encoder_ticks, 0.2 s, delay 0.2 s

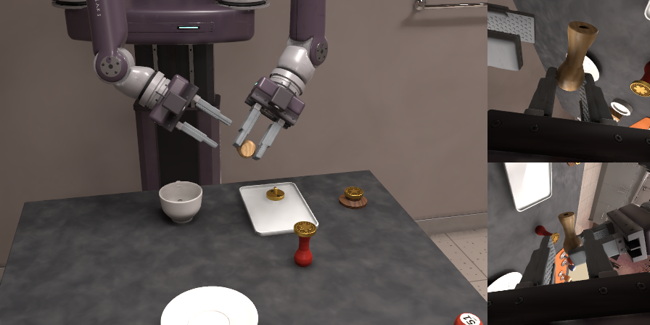R joints -23 49 29 88 -70 -51 80, 434 148 204, 9 84 -54, -37 53 76, 39. L joints 24 39 37 101 113 48 -130, 478 206 193, 58 -49 -65, 10 83 -54, 32. Torso joints 906. Camera 1384 197 610, -90 0 -44, 0 100 0
1786,2610,2378,3045,1255,1463,2962,39,2316,2492,2464,3197,3338,2592,567,32,906

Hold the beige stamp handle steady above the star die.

1765,2645,2364,3008,1263,1474,2980,39,2316,2492,2464,3197,3338,2592,567,23,906
